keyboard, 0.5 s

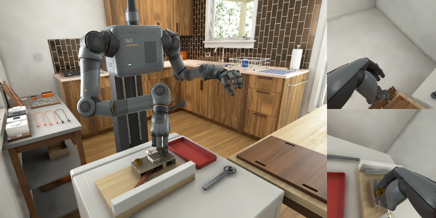R -13 403 673, 2 100 -1, -15 -1 -99, 17, tips 18 30 123, 25 63 124, 6 64 124, -13 40 66. L 312 230 874, 15 65 -75, -14 76 63, 36, tips 17 -21 124, 26 -73 125, 6 -73 124, -13 -40 67. Camera 482, -1 33 94, 100 4 0

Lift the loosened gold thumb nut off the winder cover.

R> a1 r1 w1 k1 q56 j1 x16 thumb 1 7 -4 index 0 -6 -2 middle 0 -6 -3 ring 0 0 -4
